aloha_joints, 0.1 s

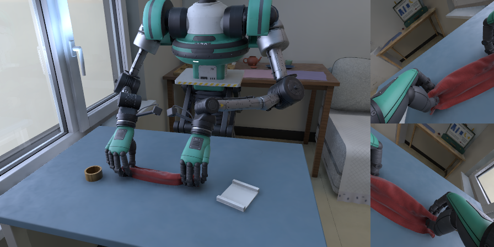R joints 26 25 -32 97 14 -68 36, 541 -132 17, -1 8 -100, 100 0 -1, 9, tips 15 32 124, 21 56 126, 4 57 125, -13 51 122, -28 53 109. L joints 37 23 -50 93 13 -69 52, 542 60 16, 0 -8 -100, -100 0 0, 6, tips 15 -30 125, 21 -52 125, 4 -52 126, -12 -48 122, -28 -49 109. Torso joints 264. Base. Camera 1180 264 478, -88 -29 -39, -30 95 -3
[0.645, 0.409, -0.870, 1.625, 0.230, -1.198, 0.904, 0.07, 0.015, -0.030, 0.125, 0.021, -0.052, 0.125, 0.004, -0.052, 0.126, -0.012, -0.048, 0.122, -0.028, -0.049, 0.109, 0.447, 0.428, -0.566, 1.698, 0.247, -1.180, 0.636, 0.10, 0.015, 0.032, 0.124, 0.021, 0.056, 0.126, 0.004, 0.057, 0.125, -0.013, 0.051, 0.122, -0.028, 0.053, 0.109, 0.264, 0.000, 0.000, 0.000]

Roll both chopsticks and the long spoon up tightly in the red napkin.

[0.645, 0.407, -0.870, 1.621, 0.229, -1.196, 0.904, 0.00, 0.016, -0.042, 0.122, 0.021, -0.047, 0.124, 0.004, -0.048, 0.124, -0.012, -0.047, 0.122, -0.028, -0.050, 0.109, 0.448, 0.427, -0.567, 1.694, 0.247, -1.178, 0.634, 0.00, 0.015, 0.041, 0.122, 0.021, 0.050, 0.124, 0.005, 0.056, 0.124, -0.013, 0.050, 0.122, -0.028, 0.053, 0.109, 0.263, 0.000, 0.000, 0.000]
